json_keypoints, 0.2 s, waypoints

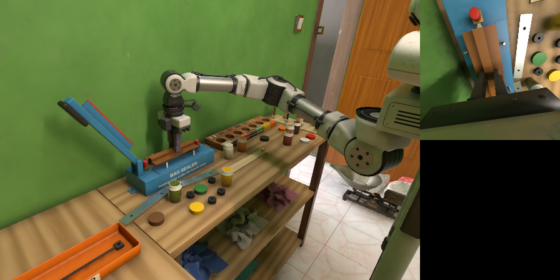R 768 237 95, 0 -1 -100, -100 -2 0, 18. Base. Camera 149 743 495, 61 -67 -42, -73 -68 4
{"arm": {"points": [767.5, 238.3, 214.6, 786.6, 237.4, 94.6, 749.0, 236.7, 94.5]}, "base": [0.0, 0.0, 0.000]}

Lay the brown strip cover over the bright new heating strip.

{"arm": {"points": [767.1, 238.1, 200.6, 784.7, 237.2, 80.7, 750.8, 236.9, 80.5]}, "base": [-0.3, -0.4, 0.000]}
